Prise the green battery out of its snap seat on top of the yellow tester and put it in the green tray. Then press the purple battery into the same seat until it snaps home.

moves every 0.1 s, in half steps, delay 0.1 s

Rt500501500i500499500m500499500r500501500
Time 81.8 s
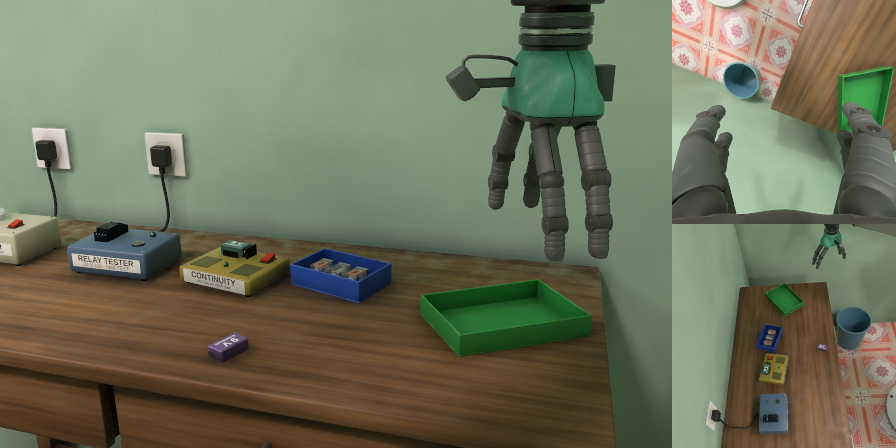C517 R546543399500600500491500600126t518426647i518574647m482574647r482426647e527482383

R493500507t500509500i500491500m500491500r500509500
R485500521500504500500t500512500i500488500m500488500r500512500
R471500539500506500500t500511500i500489500m500489500r500511500
R456500555501508498500t500507499i500490499m500490499r500510499
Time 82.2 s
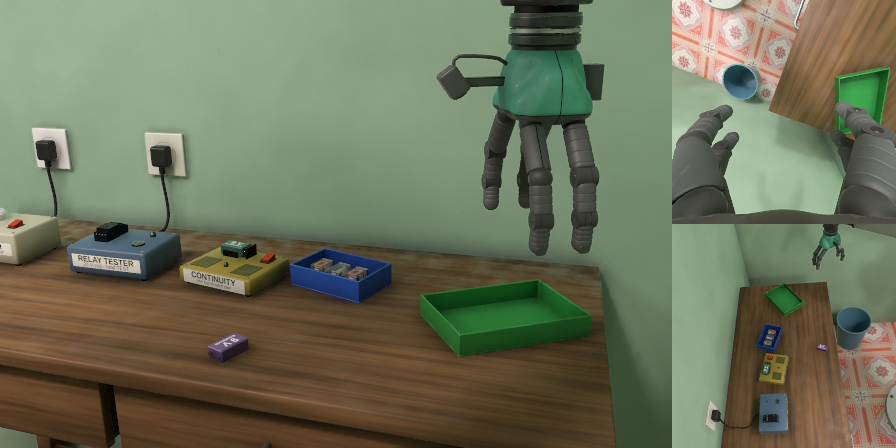C517 R545543401500600500492500600115t518435647i518565647m482565647r482435647e525482385

R445500569499510497500t500506500i500489500m500489500r500511500
R437500579499512497500t500505500i500489500m500489500r500511500
R435500582501514498500t500506500i500488500m500488500r500512500
R435500582500514500500t500507500i500489500m500489500r500511500
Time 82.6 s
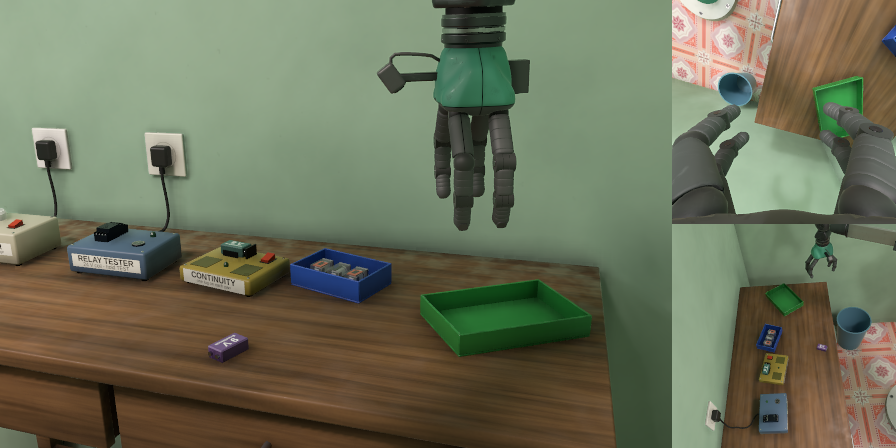C517 R531543418502600500501500600090t518444647i518550647m482550647r482449647e515482398

R435500585500512500500t500508500i500489500m500489500r500511500
R435500585501512498500t500509500i500488500m500488500r500512500
R435500582501512498500t500509500i500488500m500488500r500512500
R435500582501512498500t500509500i500488500m500488500r500512500
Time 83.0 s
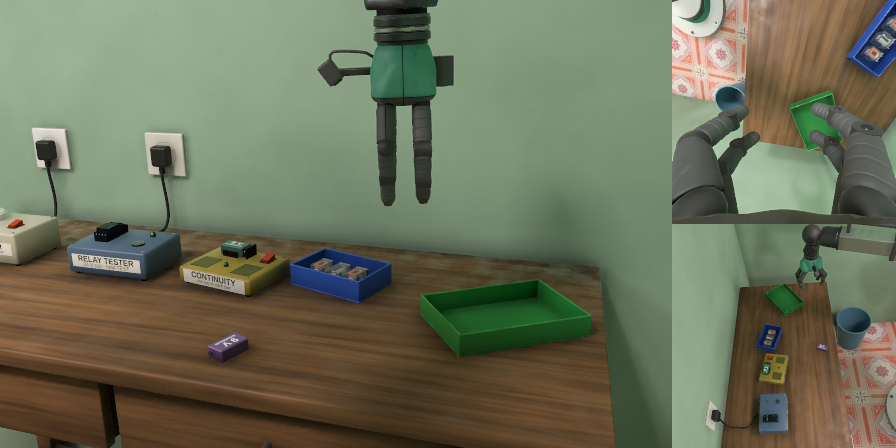C517 R517543437503600499511500599066t518455647i518537647m482537647r482463647e502482415

R434500584501512498500t500511500i500495500m500495500r500505500
R434500584500512500500t500512500i500495500m500495500r500505500
R435500582500514500500t500508500i500499500m500499500r500501500
R437500583501514498500t500505499i500487497m500487497r500513497
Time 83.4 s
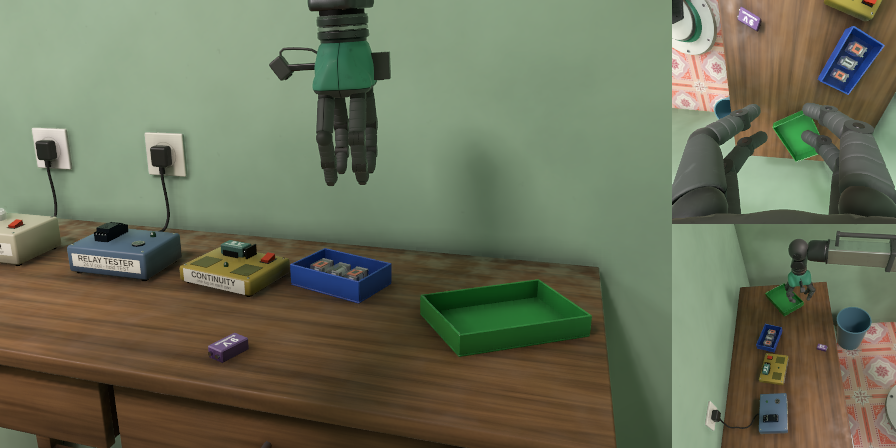C517 R502543456504600499521500598044t518468647i518528647m482528647r482472647e489482433

R437500583501512498500t500504500i500499500m500499500r500501500
R435500582500512500500t500507499i500492498m500492498r500508498
R435500582500512500500t500502500i500505501m500505501r500496501
R434500584501512498500i500504501m500504501r500496501
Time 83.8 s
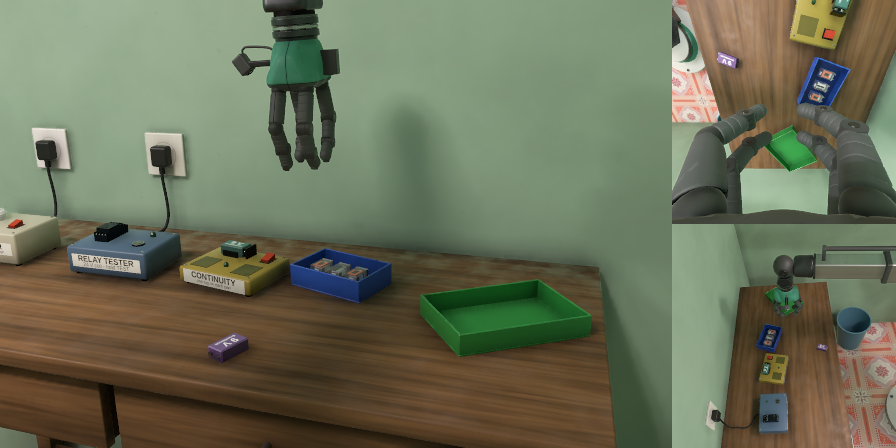C517 R488543474505600498530500595031t518475646i518522646m482522646r482478646e476482451

R434500584499512497500i500505501m500505501r500495501
R437500583498514499500
R437500583500514500500
R435500582501512498500
